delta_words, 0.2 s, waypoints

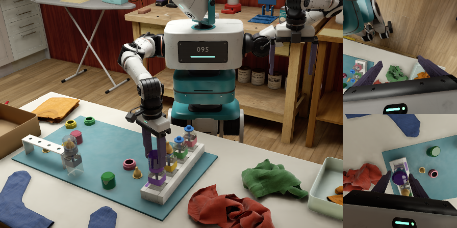R -90 758 1086, 0 100 0, -62 0 79, 64. L 416 586 1372, 0 100 0, 99 0 -12, 128. Base. Camera 916, -2 48 88, 100 5 0

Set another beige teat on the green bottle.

R up 24 ccw 1 L right 0 B500500500
